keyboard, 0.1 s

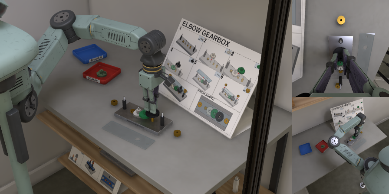R 8 900 1299, 0 100 0, -61 0 -79, 14. Base. Camera 981, -1 55 83, 100 2 0

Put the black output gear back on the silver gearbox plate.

> f3 x7
